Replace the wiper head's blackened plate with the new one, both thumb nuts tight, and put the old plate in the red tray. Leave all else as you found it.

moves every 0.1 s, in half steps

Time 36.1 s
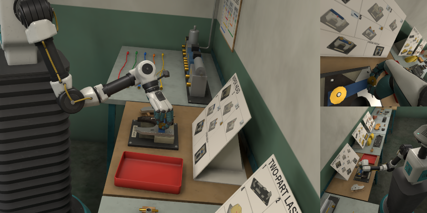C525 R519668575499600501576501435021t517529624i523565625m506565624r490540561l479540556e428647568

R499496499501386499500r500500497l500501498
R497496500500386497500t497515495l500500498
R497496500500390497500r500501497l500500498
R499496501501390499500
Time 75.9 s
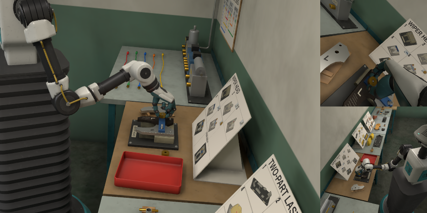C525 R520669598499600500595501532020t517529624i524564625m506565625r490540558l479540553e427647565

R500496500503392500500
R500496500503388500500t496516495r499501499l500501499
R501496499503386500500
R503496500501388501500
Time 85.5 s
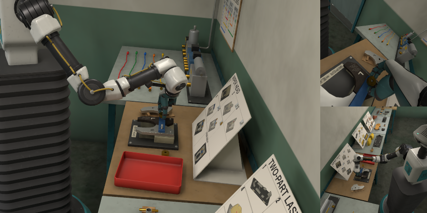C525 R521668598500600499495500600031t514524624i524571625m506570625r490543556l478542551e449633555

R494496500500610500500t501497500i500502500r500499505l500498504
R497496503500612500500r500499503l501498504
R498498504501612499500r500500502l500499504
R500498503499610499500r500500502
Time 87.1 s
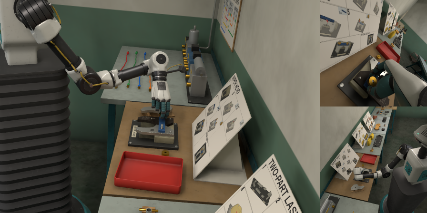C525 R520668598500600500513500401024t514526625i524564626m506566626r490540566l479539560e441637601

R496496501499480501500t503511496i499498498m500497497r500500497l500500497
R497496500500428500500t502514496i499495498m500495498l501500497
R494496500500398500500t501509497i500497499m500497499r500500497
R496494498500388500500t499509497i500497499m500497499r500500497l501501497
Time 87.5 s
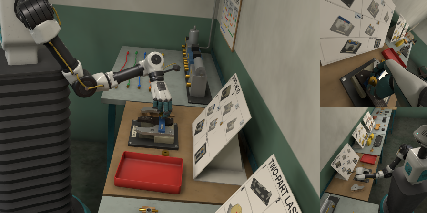C525 R520668598499600501547501412022t517529624i523565624m506566624r490540563l479539557e434642598

R497496497500386500500t498511497i500496499m500496499
R499496499500388500500t498512497i499495499m500495498r500500497
R499494499501388499500r500500497l500500498
R499494499501386499500t498515496i499494499m500494498l500500498
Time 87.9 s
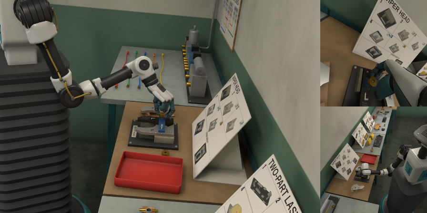C525 R520668598499600500592501462021t517528624i523565624m506566624r491540560l479540554e425648584

R499494499500386497500r500501498l500500498
R499496499501390499500l500501498
R500496500501392499500t497515496r499501499
R501496499501392499500r499501499
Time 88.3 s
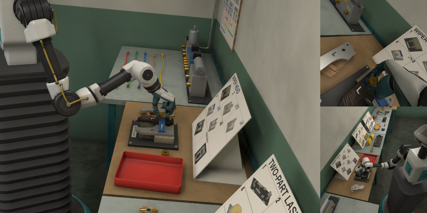C525 R520668598499600500592501538021t517529624i523564625m507565624r491541557l479540552e428646560

R501496499501390501500l500501499
R501496499501388501500
R503496500501388501500r500501499
R503496500503388500500
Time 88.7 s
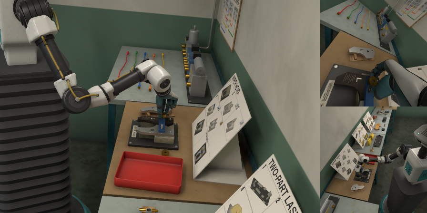C525 R520668597500600499531501595021t516529624i523564625m507566624r490542556l478541551e441636551

R503496500503386500500
R501496501503386500500
R503494503501410501500t499507498i500497499m500497499
R501494504t500499500i500499500m500499500
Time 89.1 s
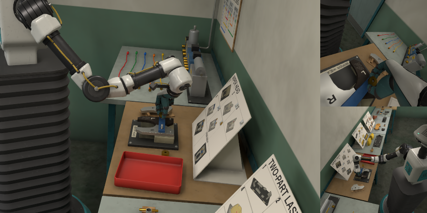C525 R520668597500600500465500594021t516529624i523565625m507566624r490542556l478541551e456629563

R500496503500512500500t500497500i500502500m500502500
R499496501500564500500t499496500i499504500m500504500
R497496500500598500500t498494500i500506500m500506500r500499502l500499501
R496496501500610500500t498495500i500506500r500497503l500499503
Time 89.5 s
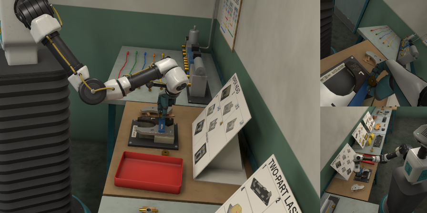C525 R521668597500600500491500600030t517524624i523569625m507570624r490542556l478541551e450632556

R496496501500612500500r500499506l501498506
R497496503500612500500i500502500m500501501r500499504l500500504
R497498506500612500500r500500503l500499502
R498498504500610500500r500500502l500500502
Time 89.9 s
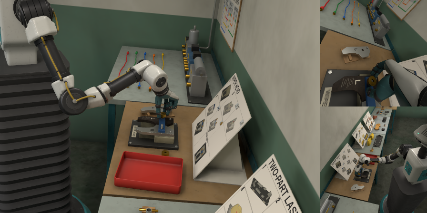C525 R520668597499600500563501577037t515521624i524573625m507573625r490540562l478540556e435640551

R499498501499612499500r500500502
R499498501499612499500r500500502
R499498501497612500500r500500502l500500502
R500498503497612500500r500500502
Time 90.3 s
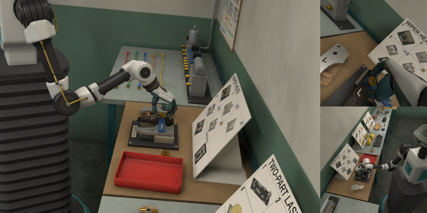C525 R520668597500600501599500510037t515521624i524573625m507573625r490540564l478540558e425648571

R499498501496612501500r500500502
R497498503497612503500l501500501
R498498504499612501500
R498498504497612500500
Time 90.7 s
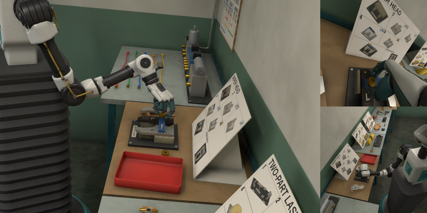C525 R520668597500600502578501437037t515521624i524573625m507573625r490540566l479539559e428646591

R499498501496614501500t500511500i500489500m499488500
R499496501497612503500
R499494501499590501500t500508500i500492500m500496499
R497494500499550501500t501502499i500502500r500500499
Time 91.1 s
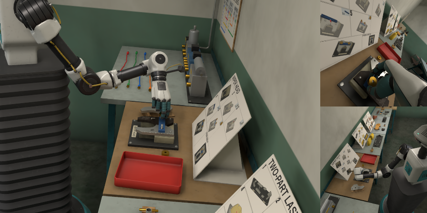C525 R520668598500600501515501401023t514527625i524564625m506566626r490540566l479539559e441637600

R496496501499518501500t502509497i499501499m500496497r500500497l500500498
Rt503514495i499498498m499492497
Ri499496498m499493497r500500497l501500497
Rt501515496i499493498m499491497r500500497
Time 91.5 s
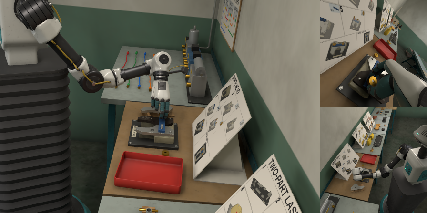C525 R520668598500600500507500400022t516528624i523565624m506566625r490540564l479540558e443636601

Rr500500497l501500498
Rr500500497l500500498
Ri500495499r500500497l500500498
Rl500500498
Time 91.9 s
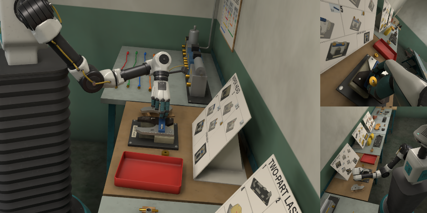C525 R520668598500600500508500400021t516528624i523564624m506565625r490540560l479540555e443636601

R496492501r500501497l500501498
hold
hold
R497494500500458500500t500515496r499501499l500501498
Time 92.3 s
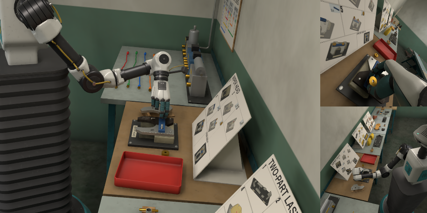C525 R520668598500600500508500400021t516528624i524564624m506565625r491541557l479541553e443636601

R497494500500412500500
R494494500501390499500
R496494498501388499500t499515496r500502499
R497494500501388499500
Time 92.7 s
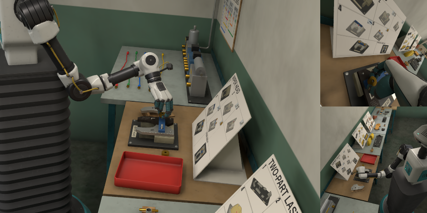C525 R520668598499600501561501421021t517529624i524564625m505565625r490541557l478541551e430644594

R497494500499388499500
R499494499500388497500
R499494499501386499500t497514496
R499494499501390499500
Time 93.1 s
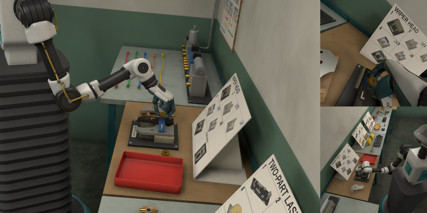C525 R520668598499600500600501497021t517529624i524564625m505565625r490543556l478541551e425648576

R500494500501390499500
R500494500503392500500t496515496m501493498
R500494500503390500500
R500494500501390501500
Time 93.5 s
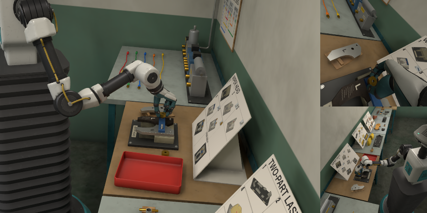C525 R520668598500600499574501567021t516529624i524564625m506565625r490543556l478541551e432642554

R500494500501390501500
R500494500501388501500
R501496501503388500500
R501496501503388500500
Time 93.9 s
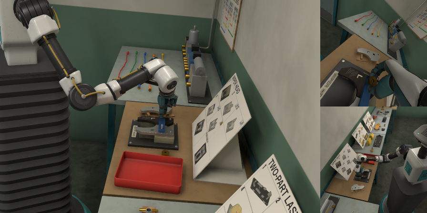C525 R520668597500600499506501600021t515529624i524564625m507566626r490543556l478541551e446634553

R500494503503390503500
R500490503503422503500
R498484504501464501500t498514495m499490496
hold
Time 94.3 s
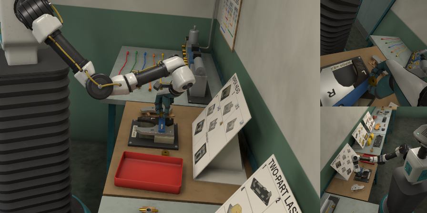C525 R520667597500600500453500588021t515529624i524564625m507566626r490543556l478541551e457628565

R497488503
hold
hold
hold
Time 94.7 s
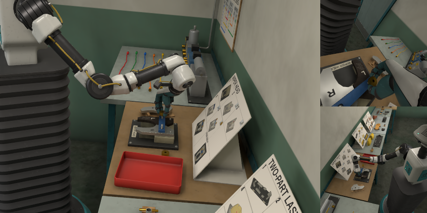C525 R520666597500600500453500588021t514529624i524564624m506566626r490543556l478541551e458628565

R500478503500506500500t500514496
R501462504500516500500
R509458516500540500500
R517466528499560501500
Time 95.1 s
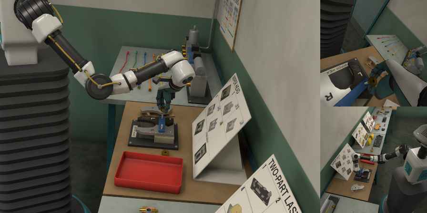C525 R521661599500600500465500594021t514529624i524564624m506566626r490543556l478541551e457628562

R528478540501570501500
R535488547500572500500
R535496550500574500500
R536496551500572500500
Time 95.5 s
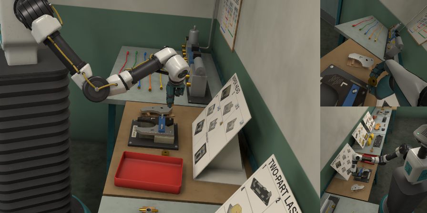C525 R527659606499600500508500600021t514529624i524564624m506566626r490543556l478541551e454631565

R536496548499572499500
R536498548499574499500
R533510545500574497500
R529524541499568499500t502514496
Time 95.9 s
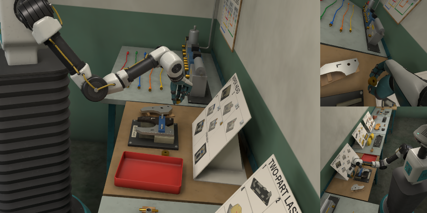C525 R536659617499600501561500579021t514529624i524564624m506566626r490543556l478541551e450635578

R518550529499548499500
R509568516499526499500
R500578503499512499500
R496570501
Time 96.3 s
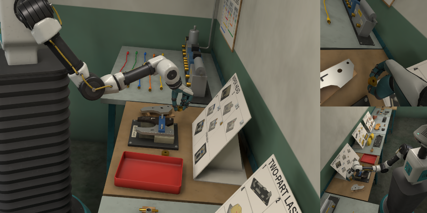C525 R539672621499600501578500562021t515529624i524564624m506566625r490543556l478541551e446638585

R496558501
R497544503
R496534501
R496524501t500511497i499496499m500493497
